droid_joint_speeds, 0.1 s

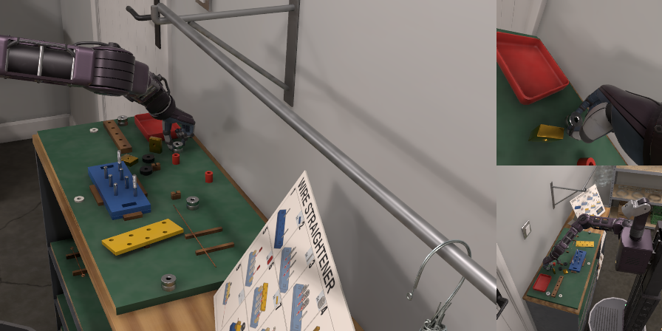R joints 81 23 -114 80 46 -40 71, 592 -41 39, 0 0 -100, 97 26 0, 12, tips 13 22 105, 13 57 105, 6 36 62, -8 34 55, -18 33 50. Torso joints 674. Base. Camera -47 -1505 841, 44 76 -47, 87 -48 3

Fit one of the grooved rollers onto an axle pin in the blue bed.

[0.24, 0.05, -0.17, 0.18, 0.12, 0.00, 0.09, 1.00, 0.000, 0.000, 0.000, 0.000, 0.000, 0.000, 0.000, 0.000, 0.000, 0.000, 0.000, 0.000, 0.000, 0.000, 0.000, 0.004, 0.000, 0.000, 0.00]
